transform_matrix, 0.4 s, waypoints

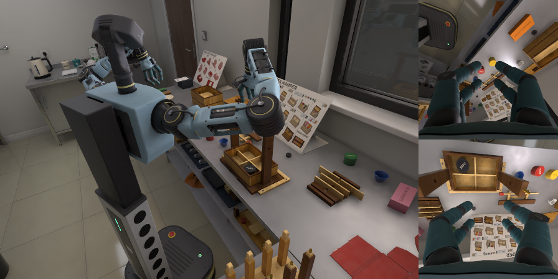R 413 -297 343, 15 11 -98, 34 93 15, 51, tips 18 -34 131, 19 33 131, -19 34 131, -19 -34 130. L 411 300 343, 23 -19 -96, 93 33 16, 22, tips 19 19 131, 19 -19 131, -19 -19 131, -19 19 131. Base. Camera -371 -750 753, 62 56 -54, 63 -78 -9
right matrix: -0.928 0.343 0.146 0.413 0.359 0.927 0.106 -0.297 -0.099 0.151 -0.984 0.343; gripper: 0.051; thumb: 0.018 -0.034 0.131; index: 0.019 0.033 0.131; middle: -0.019 0.034 0.131; ring: -0.019 -0.034 0.130
left matrix: -0.281 0.932 0.229 0.411 0.927 0.326 -0.187 0.300 -0.248 0.159 -0.955 0.343; gripper: 0.022; thumb: 0.019 0.019 0.131; index: 0.019 -0.019 0.131; middle: -0.019 -0.019 0.131; ring: -0.019 0.019 0.131
base: 0.000 0.000 0.000

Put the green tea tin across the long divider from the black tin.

right matrix: -0.928 0.343 0.146 0.412 0.360 0.927 0.109 -0.300 -0.097 0.154 -0.983 0.343; index: 0.019 0.034 0.131; middle: -0.019 0.035 0.131; ring: -0.019 -0.035 0.130
left matrix: -0.281 0.932 0.229 0.411 0.927 0.325 -0.186 0.297 -0.247 0.160 -0.956 0.344; ring: -0.019 0.020 0.131
base: -0.010 -0.070 0.193
